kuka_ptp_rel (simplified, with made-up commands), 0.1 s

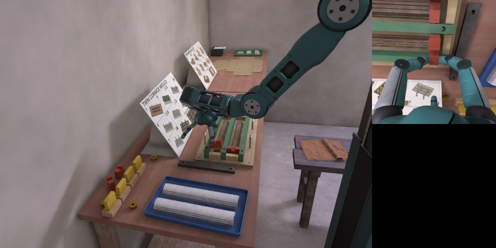R joints 26 29 63 -43 -101 -86, 431 -264 90, -8 -1 -100, 59 80 -6, 84, tips 0 -19 153, 16 9 152, -100 57 133. Torso joints 829. Base. Camera 359 715 701, 15 -87 -47, -99 -13 -8

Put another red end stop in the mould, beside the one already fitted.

PTP_REL {A1 0.23, A2 -0.61, A3 0.31, A4 0.40, A5 0.86, A6 0.49}
GRIP(69.4)
